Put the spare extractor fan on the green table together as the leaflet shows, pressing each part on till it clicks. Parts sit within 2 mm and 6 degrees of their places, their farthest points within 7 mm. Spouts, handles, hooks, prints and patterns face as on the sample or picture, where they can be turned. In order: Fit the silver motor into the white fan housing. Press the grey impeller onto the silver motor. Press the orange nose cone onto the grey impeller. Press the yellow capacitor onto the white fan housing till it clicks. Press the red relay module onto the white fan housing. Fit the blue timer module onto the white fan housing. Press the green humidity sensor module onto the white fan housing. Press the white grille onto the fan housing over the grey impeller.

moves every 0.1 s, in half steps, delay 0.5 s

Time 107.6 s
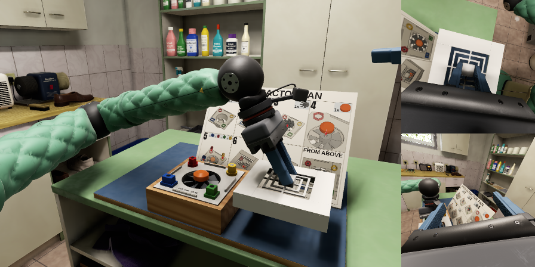C518 R578497368446507584576463553110e612606269 L539559368544587477452500412027e412549443

L417506548500498500500
L427514541
L452522529
L473530515
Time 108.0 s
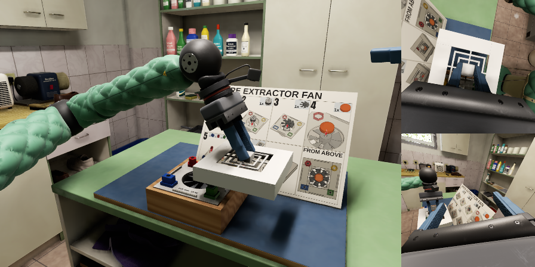C518 R578497368446507584576463553110e612606269 L520553380544587476452500412027e390547444

L488528505
L498520499
L501510498
hold
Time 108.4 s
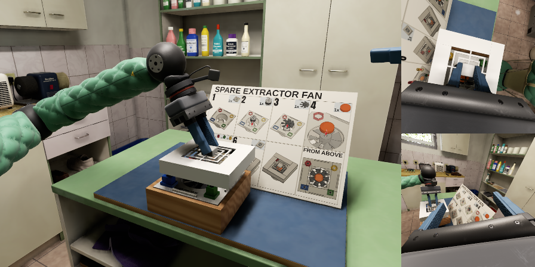C518 R578497368446507584576463553110e612606269 L502554391544587477453500412027e366551440

hold
hold
L499498498
hold
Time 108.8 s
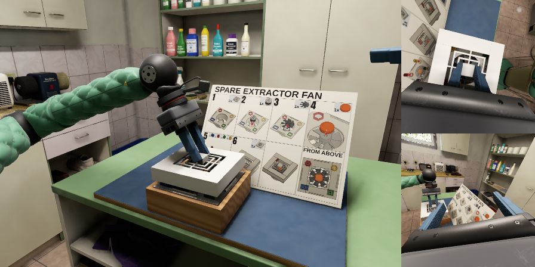C518 R578497368446507584576463553110e612606269 L498560393544587477453500412027e360554439

L501498496
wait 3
L498500499
L498504501
L498508499
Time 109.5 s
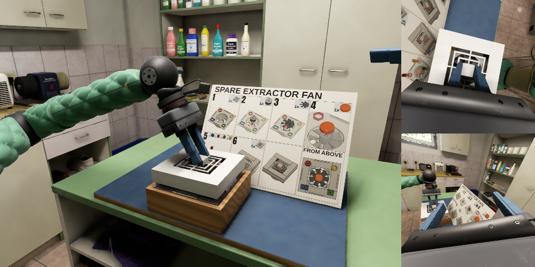C518 R578497368446507584576463553110e612606269 L498561393544587477453500412027e360554439

L499510498
L499508498
L499506498
hold
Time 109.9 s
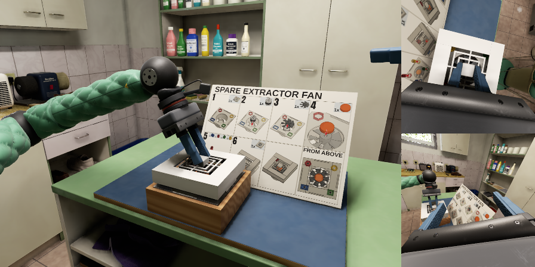C518 R578497368446507584576463553110e612606269 L499562393544587477453500412027e361555439

hold
hold
L501504498
L501512498501502502500
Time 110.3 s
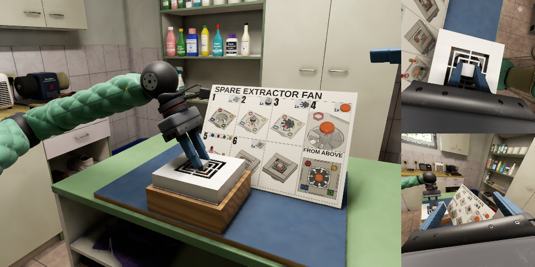C518 R578497368446507584576463553110e612606269 L498564393544587477453500412027e360556439

L501520498
L501528498503502505500
L501534498
L501538496504502507500e513510504
L501540496e512506503
Le513514504
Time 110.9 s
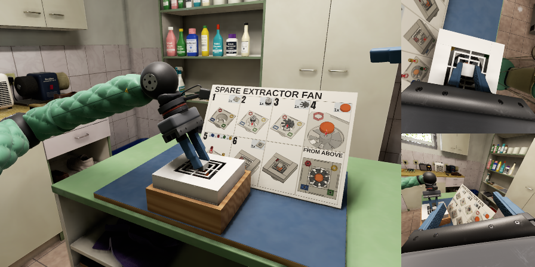C518 R578497368446507584576463553110e612606269 L498564393544587477453500412027e360556439

hold
hold
hold
hold
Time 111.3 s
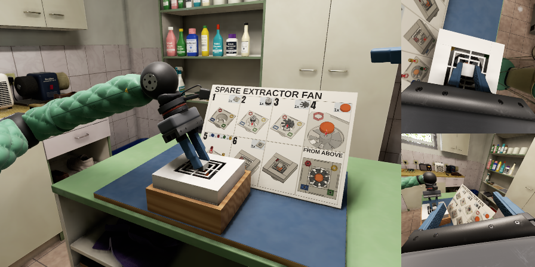C518 R578497368446507584576463553110e612606269 L498564393544587477453501412027e360556439

L501530498503502505500
L501520498501502504500
L499508498499502502500
L499498498
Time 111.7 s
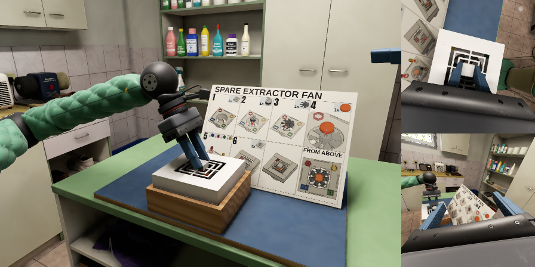C518 R578497368446507584576463553110e612606269 L498564393544587477453501412027e360556439

L499492498500502500500
L499488498
L499486498
hold
hold
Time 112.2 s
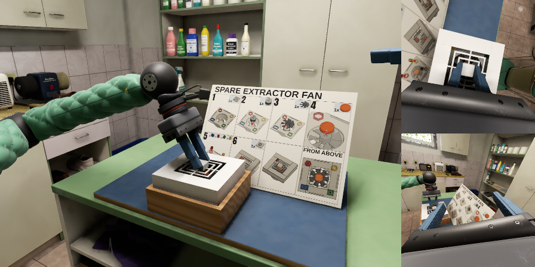C518 R578497368446507584577463553110e612606269 L498564393544587477453501412027e360556439

hold
hold
L498500499
L498506499
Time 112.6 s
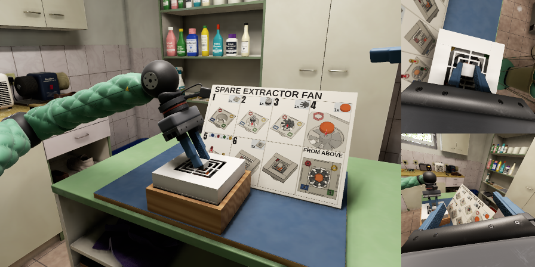C518 R578497368446507584576463553110e613606269 L499563393543587477452500412027e360556439

hold
L498502499
hold
L498498499500500500500
hold
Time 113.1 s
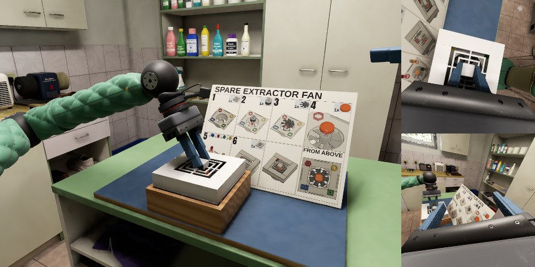C518 R578497368446507584576463553110e613606269 L498564393544587477452501412027e360556439

hold
L499500498500500500513
hold
hold
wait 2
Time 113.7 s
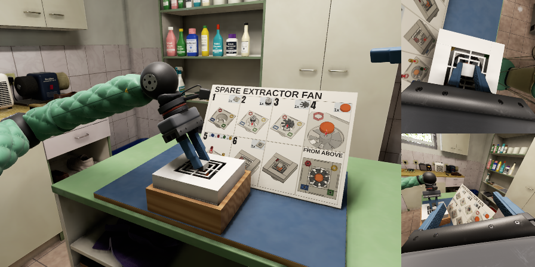C518 R578497368446507584576463553110e612606269 L498564393544587477453501412027e360556439

hold
L499480498500500500540
L498462499500500500540e512486503
L495438503500500500528e512472503
L488422507
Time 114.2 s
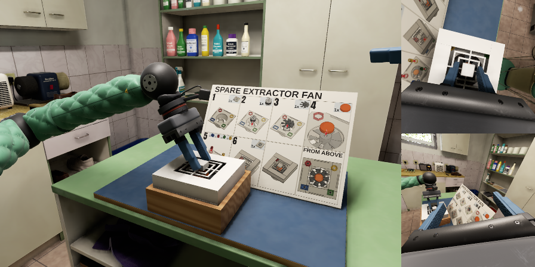C518 R578497368446507584576463553110e612606269 L498565393544587477453500412040e360556439

L470416518
L454418530
L445422536
L445434536
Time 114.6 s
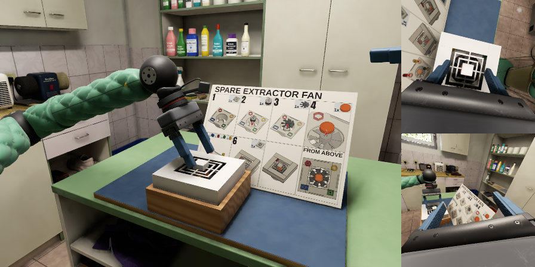C518 R578497368446507584576463553110e613606269 L498559393544587477453500412080e360554439

L453448532
L463458525
L476470516e491490495
L485480508e492494498
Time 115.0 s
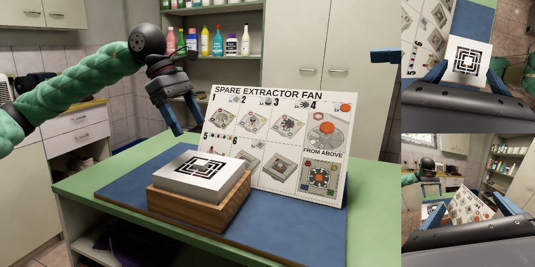C518 R578497368446507584576463553110e612606269 L491542398544587477453500412090e357547438

L491490502
hold
hold
hold
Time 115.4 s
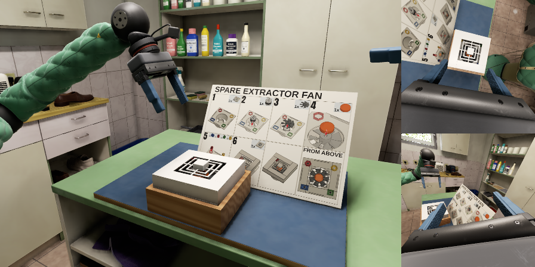C518 R578497368446507584576463553110e612606269 L481531405544587477453500412090e349544435

hold
hold
L501496496
hold
L501496498
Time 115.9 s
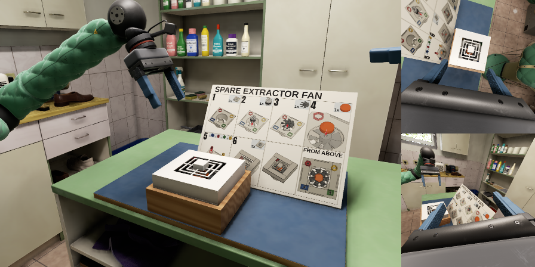C518 R578497368446507584576463553110e612606268 L480530406544587477453500412090e347543434

hold
hold
hold
hold
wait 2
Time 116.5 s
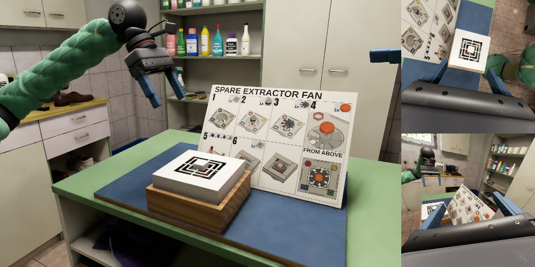C518 R578497368446507584576463553110e612606268 L480530406544587477453500412090e347543435

hold
hold
hold
hold
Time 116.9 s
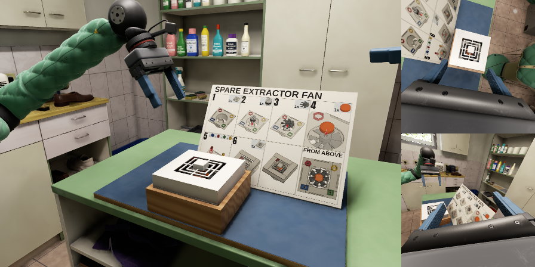C518 R578497368446507584576463553110e612606268 L480529406544587477453500412090e347543435

hold
hold
hold
hold
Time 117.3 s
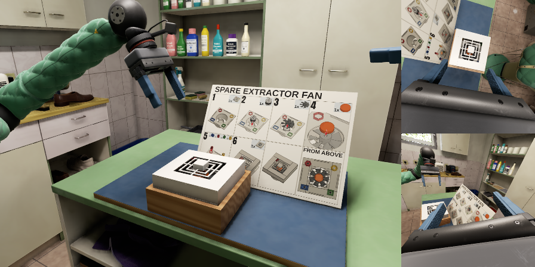C518 R578497368446507584576463553110e612606268 L480529406544587477453500412090e347543435

done
